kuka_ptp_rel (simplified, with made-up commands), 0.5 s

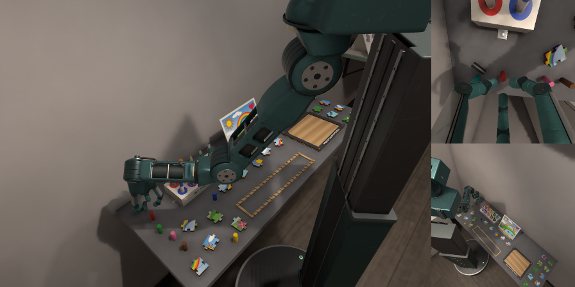R joints -5 28 68 -37 -80 -112, 563 -18 92, -1 0 -100, -49 87 1, 26, tips 0 -21 152, 19 11 152, -18 11 152. Torso joints 786. Base. Camera 204 564 873, 12 -76 -64, -99 -11 -7

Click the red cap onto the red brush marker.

PTP_REL {A1 -0.59, A2 0.78, A3 -6.47, A4 -0.94, A5 5.22, A6 2.59}
GRIP(25.5)
